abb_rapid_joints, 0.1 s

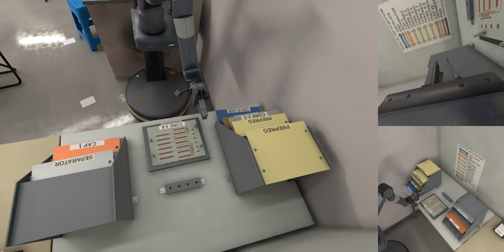R joints -16 62 90 19 -63 81, 703 125 161, 100 0 -1, -1 -1 -100, 12. Torso joints 524. Base. Camera 1041 -71 798, -42 17 -89, 22 97 8
MoveAbsJ [-16.5,62.0,90.3,18.7,-62.7,81.2], vmax, fine, tool0;
g_MoveTo 12.0;
Set_torso [523.8];
Set_base [0.0,0.0,0.0];

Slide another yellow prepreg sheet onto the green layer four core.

MoveAbsJ [-21.3,61.6,85.0,25.2,-58.8,76.2], vmax, fine, tool0;
